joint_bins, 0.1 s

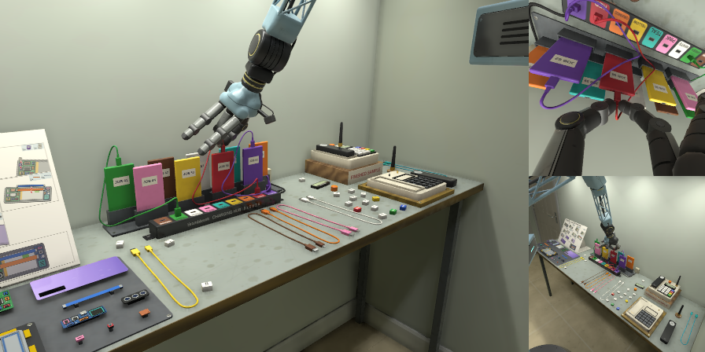R joints -37 59 10 92 27 -3 -130, 671 607 1016, 33 42 -84, -79 61 0, 2, tips 0 -13 176, 30 127 155, 0 11 178, -30 128 153. Torso joints 769. Base. Camera -398 589 1231, 95 -9 -29, -9 -100 0

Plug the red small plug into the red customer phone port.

128 128 128 128 128 128 128 0 128 126 127 128 128 128 128 132 129 128 128 128 128 128 128 128
